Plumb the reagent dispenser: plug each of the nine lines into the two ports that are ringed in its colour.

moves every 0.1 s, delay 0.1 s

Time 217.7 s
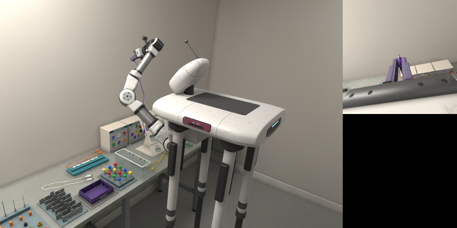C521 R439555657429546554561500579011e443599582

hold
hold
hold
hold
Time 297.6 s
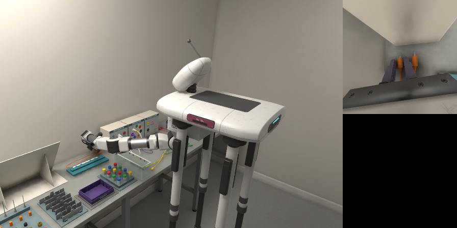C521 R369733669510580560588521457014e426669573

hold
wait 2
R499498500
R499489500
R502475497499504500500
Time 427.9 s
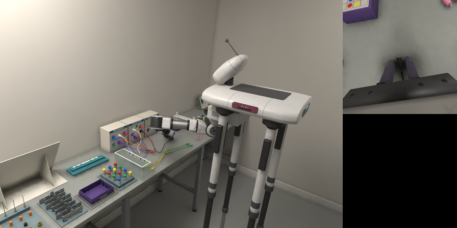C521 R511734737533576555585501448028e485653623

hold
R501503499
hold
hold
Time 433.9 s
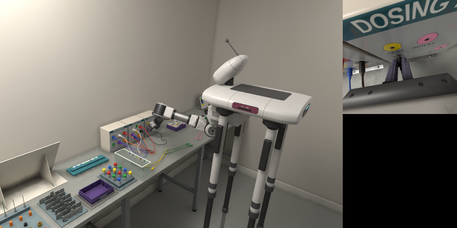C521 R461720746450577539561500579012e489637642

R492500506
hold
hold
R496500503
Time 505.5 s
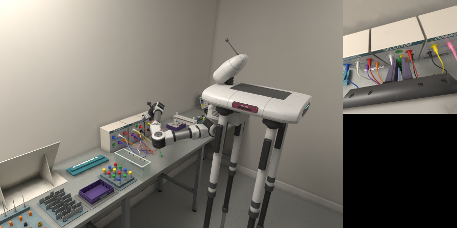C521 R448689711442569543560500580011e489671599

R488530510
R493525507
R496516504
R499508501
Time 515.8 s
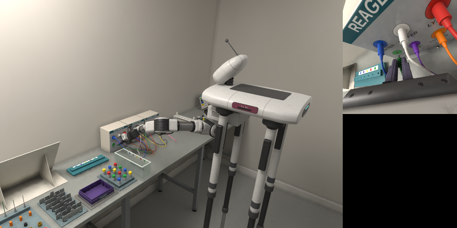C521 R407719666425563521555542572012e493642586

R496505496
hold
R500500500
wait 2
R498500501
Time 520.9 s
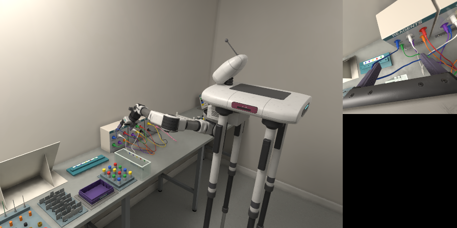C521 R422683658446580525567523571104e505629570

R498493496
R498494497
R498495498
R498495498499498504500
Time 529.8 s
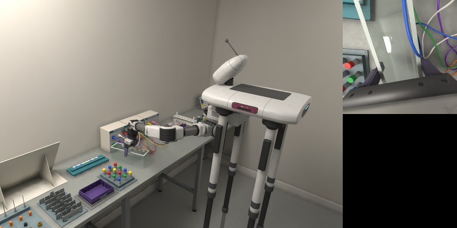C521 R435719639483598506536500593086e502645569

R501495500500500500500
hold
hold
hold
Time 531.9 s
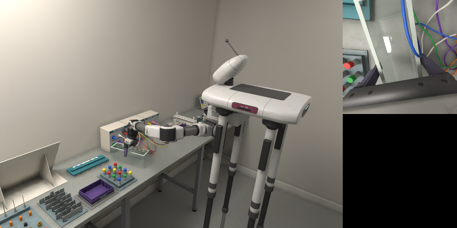C521 R435719639483598507536500593100e502645569

hold
R500498499499499501500
R500493499
R501481499
R501467498
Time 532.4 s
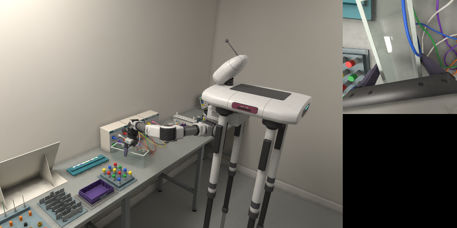C521 R435717639482598505535501594100e503643569

R502456495
R505451493
R505456493
R503466495
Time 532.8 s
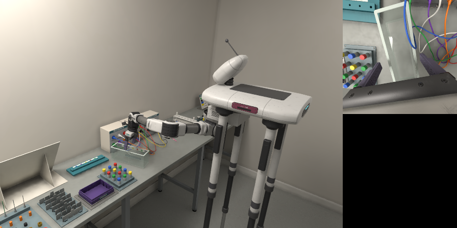C521 R437697637482598505535501594100e506633567

R501481496
R500492499
hold
hold
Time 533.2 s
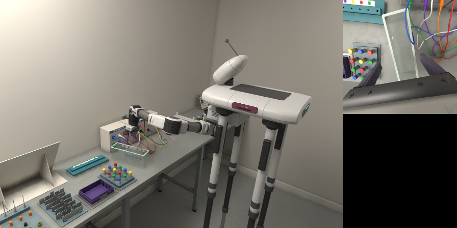C521 R437692636482598505535501594100e508631566

R502493499500500500460
R503484497500499500460
R503473491499493499460
R501468485498485498500
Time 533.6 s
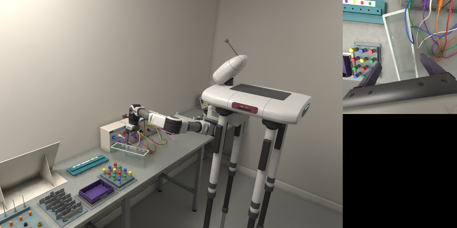C521 R438686635483598504532501595100e509628566

R498468477496473496500e501490504
R495472471494462493500e497492509
R492477467494455491460
R491478465495451490500
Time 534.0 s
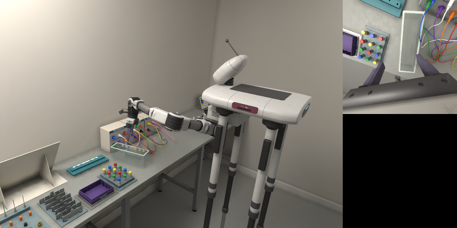C521 R438675625490599494492505600069e509623569

R492478465497450490500
R491478465498450489500
R491479465501450489500
R491479465503449490500
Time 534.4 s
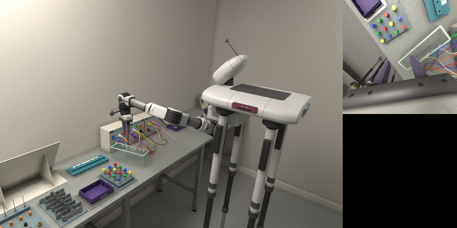C521 R435666611512599493430514570050e507620574

R492479464504449491500
R491479465505449492500
R487483469507449493500
R481488475509449494500
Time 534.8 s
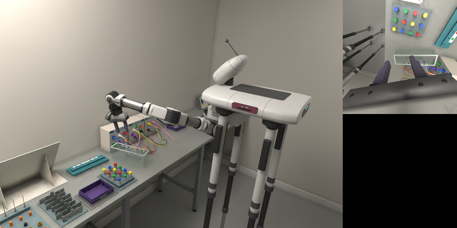C521 R432657596522596515403521508050e506621574

R472495484510449496500
R465501491510448498500
R460505495510448500500
R458506496510448502500e511503482
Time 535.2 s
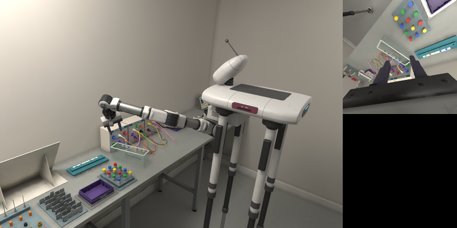C521 R421655589505591541423530444050e504626573

R457506497509447505500e519498473
R458505496508447506500e523494471
R458505497508447508500e523490475
R458506497507447509500
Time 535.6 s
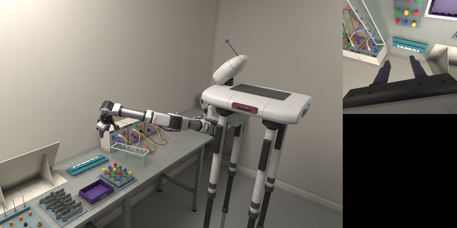C521 R403657586467584543478537410050e512624564

R462506497505451510500e512486494
R465505498503455510500e502492503
R467504498501457509500e492496512
R467504499500458509500e484492526
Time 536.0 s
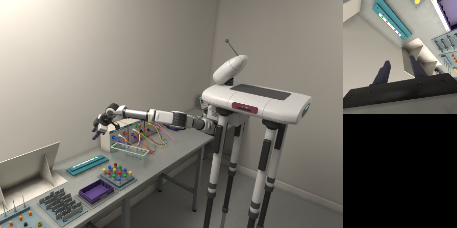C521 R388660584436576514535544418050e513621565

R469503500499461509500e479491536
R475502501498469508500e479500533
R483500501498479506500e483507523
R492501499499489503500e491506511
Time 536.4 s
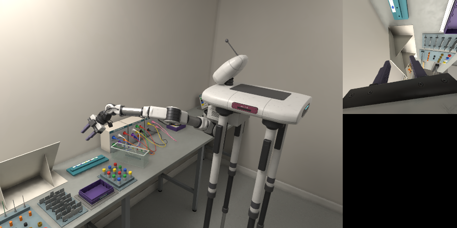C521 R376661583431568478567550445050e504620577

Re497502504
hold
hold
R500500501
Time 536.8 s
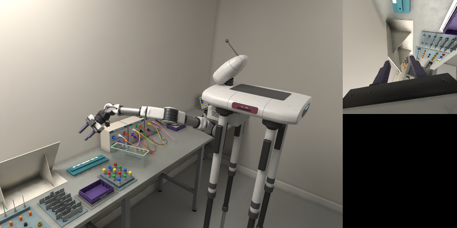C521 R375661583431568475568551447050e503621578

hold
B500502500
B501506500
B503511500
B504516500
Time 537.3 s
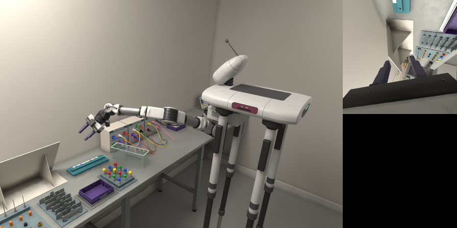C521 R374661582431568475568551447050e502621577

B505522499
B506527499
B507531499
B508535500
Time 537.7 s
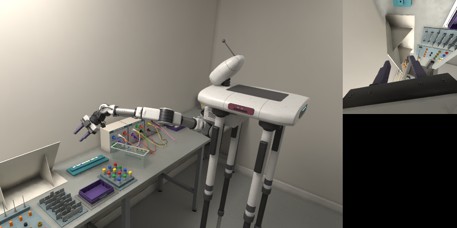C521 R365661575431568475568551447050e494621570

B509538499
B510541499
B510543499
B510544499
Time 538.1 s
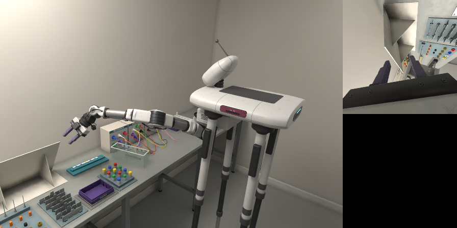C521 R354661566431568476568551447050e480621559

B510544499
B511545499
B511544499
B510543499
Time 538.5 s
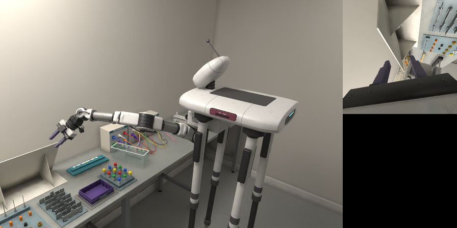C521 R339661555430568476568551447050e466621548

B509541499
B509538499
B508535499
B507531500
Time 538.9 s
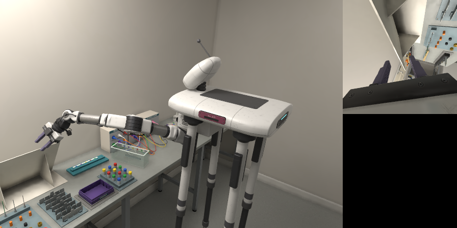C521 R326661544430568476568551447050e453621537

B506527500
B505522500
B504517499
B503512499
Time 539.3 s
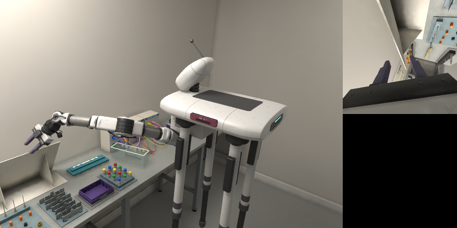C521 R318661537430568476568551446050e445621531

B502507500
hold
hold
hold
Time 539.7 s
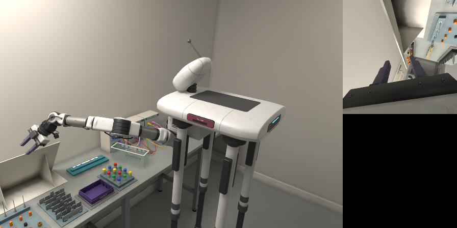C521 R316661536430568476568551446050e444621530

hold
hold
R496507499
R492515499
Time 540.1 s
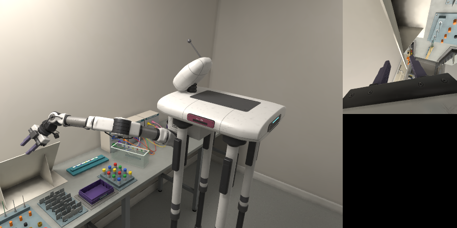C521 R316661536430568476568551446050e444622530

R488524500500499499500
R487526502
R489525504
R491522506
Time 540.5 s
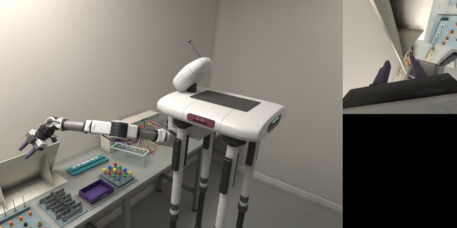C521 R310672536431568476569550447050e439629534

R493517506
R495512505
R497505502
hold
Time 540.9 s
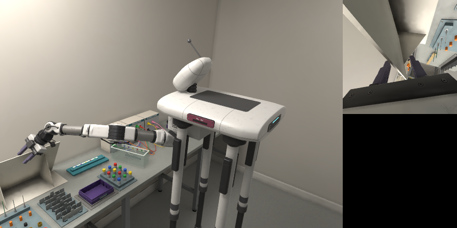C521 R308677538431568475569550447050e437632536

hold
R500500500500500500492
R500500500
hold
hold
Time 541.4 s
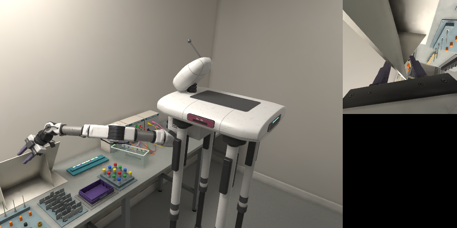C521 R308677538431568475569550447042e436632536

R500500500500500500492
hold
R500500500500500500492
hold
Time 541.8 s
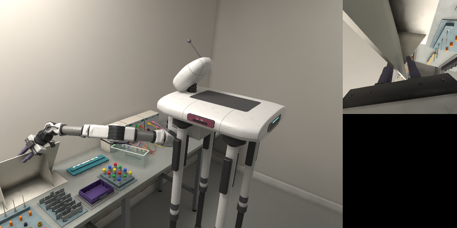C521 R308677538431568475569550447026e437632536

R500500500500500500492
hold
R500500500500500500492
hold
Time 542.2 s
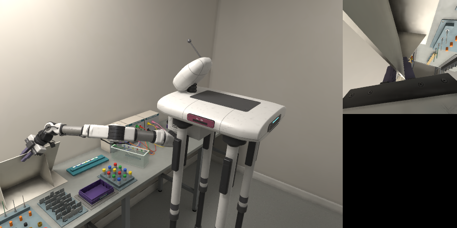C521 R308677538431568475569550447010e437632536

R500500500500500500496
hold
R500501500500500500497
hold
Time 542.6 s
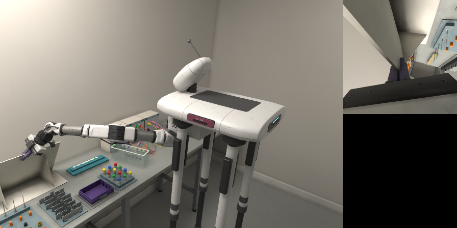C521 R308677538431568476568551448003e437632536

hold
R500497500
R500491500
R501479501
R503466502
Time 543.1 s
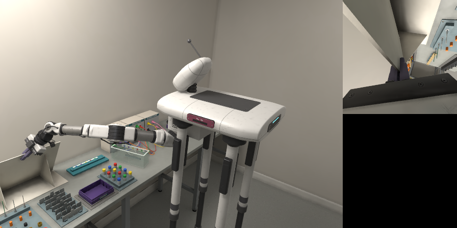C521 R308675538432569475569549447003e437631537

R505454502
R507446501
R509440503500501501500
R511438504
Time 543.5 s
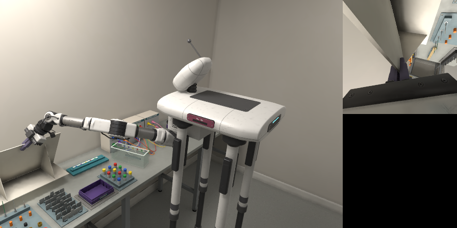C521 R311653539432569476569549447003e439622538

R513440506500501501500e508480502
R516445509500502501500e508487496
R524456512500505501500e513493480
R533466515501508501500e518497466
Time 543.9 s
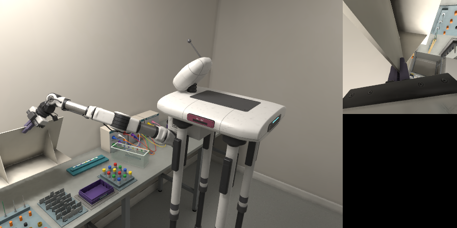C521 R317633543431569478567549444003e443616536

R544478520501511501500e520507455
R551487524501513501500e522513452
R555493526501515501500e526510455
R557494527501515501500
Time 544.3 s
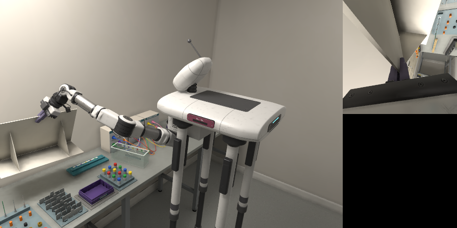C521 R335625552428568489557550434003e453619519

R558495528501515500500
R557496529501515500500
R557497528501516500500
R557497528501515500500
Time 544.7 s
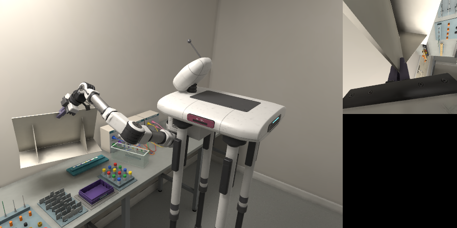C521 R361622566427568507539550422003e465619507

R558496528501515500500
R558496529501515500500
R557496528501516500500
R557496528501515500500
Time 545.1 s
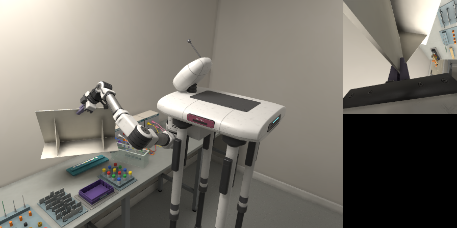C521 R381621578430568520524550417003e472621501

R557496528501515500500
R558496529501515500500
R558496528501516500500
R557496528501516500500
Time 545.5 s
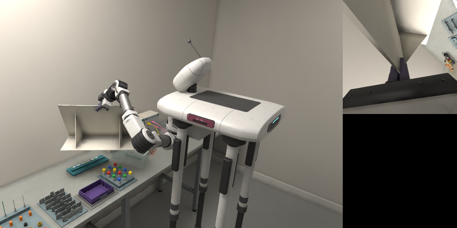C521 R404619590436568535506550413003e476623498

R557496529501515500500
R558495529501515500500
R558495529501515500500e491501505
R557495528501516500500e488500508
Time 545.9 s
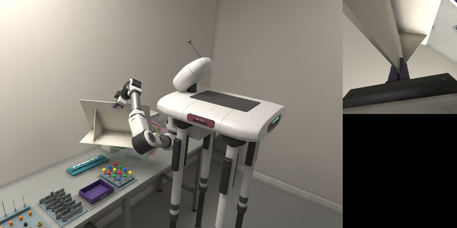C521 R427617603445568548487549414003e475623499

R557496529501516499500
R557496529501516499500
R556498531501518499500
R554500533501521500500
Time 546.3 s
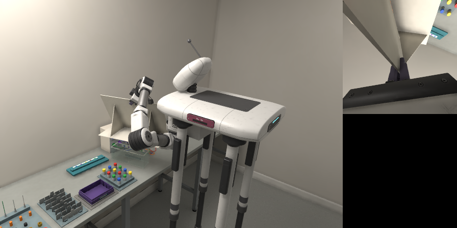C521 R452616617459569560465549420003e469620503

R550505538501526500500
R547509541501531499500
R544513545501536499500
R542516547501539499500
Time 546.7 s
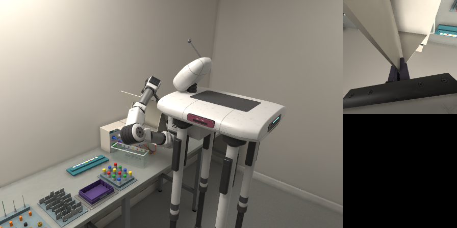C521 R471619634487569572435549442003e454622516

R542517548500540499500e450519566
R542517547500540498500
R542517548500539498500
R541517547501539499500
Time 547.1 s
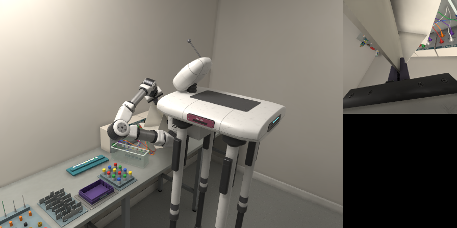C521 R486626655529569567414549486003e434629544

R541517547500539499500
R540518546500539499500
R539520544500536499500
R538523540501532499500
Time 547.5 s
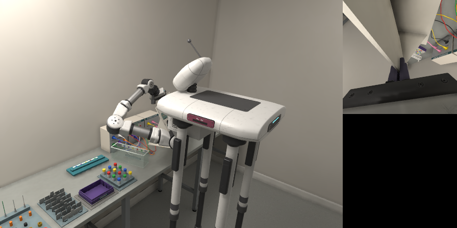C521 R500633672557569545418550529003e428638582

R535529533500524499500
R531537526500517499500
R525545517500508500500
R521550510
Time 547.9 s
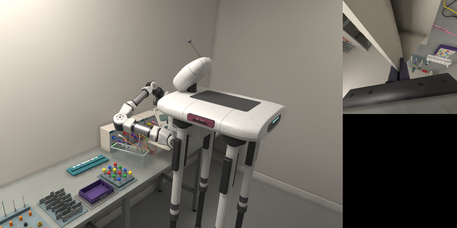C521 R513646686569568524432550554003e432647603

R517550505500498500500
R513546503
R508537501499498500500
R505528500e501518501
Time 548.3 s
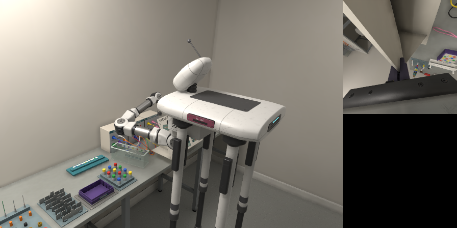C521 R519667689568568526431549553003e431655603

R502518500e501514501
R501511500e501508501
Re499503498
R500501499499500499500
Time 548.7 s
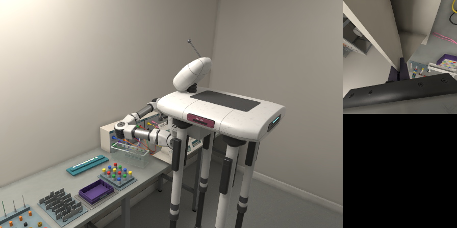C521 R520674690568569526430549552003e432659603

hold
R500499500
R500498500500500499500
hold
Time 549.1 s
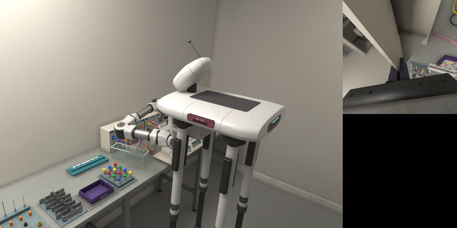C521 R520674690568569526430550552003e432659603

R499500500
R499503500498500498500
R500505500498500497500
R501505499
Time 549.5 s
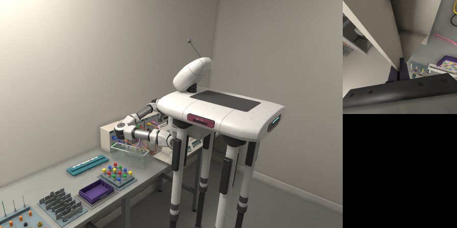C521 R520675690570567525432552551003e432661603

R500505499
R500505499
R500505500
R500506500
